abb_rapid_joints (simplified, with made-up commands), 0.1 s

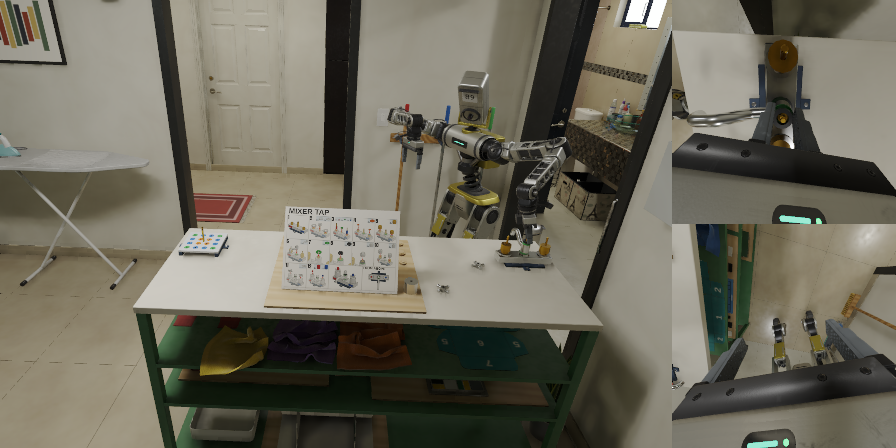R joints 108 13 -86 90 108 -97 79, 404 8 263, 0 0 -100, 0 -100 0, 110. L joints 24 113 -52 93 99 -73 130, 227 628 112, -19 16 -97, 62 79 1, 25. Torso joints 443. Base. Camera 1634 1696 927, -40 -81 -44, -90 43 3
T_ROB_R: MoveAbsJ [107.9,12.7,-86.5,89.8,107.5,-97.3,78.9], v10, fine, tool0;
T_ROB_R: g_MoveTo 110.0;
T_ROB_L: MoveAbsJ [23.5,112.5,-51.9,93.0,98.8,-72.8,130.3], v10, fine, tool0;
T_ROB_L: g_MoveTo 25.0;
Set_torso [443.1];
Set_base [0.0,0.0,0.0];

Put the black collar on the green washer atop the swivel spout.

T_ROB_L: MoveAbsJ [23.5,112.4,-52.1,93.0,98.6,-72.6,130.3], v30, fine, tool0;
T_ROB_L: g_MoveTo 19.2;
Set_base [0.1,0.0,0.0];
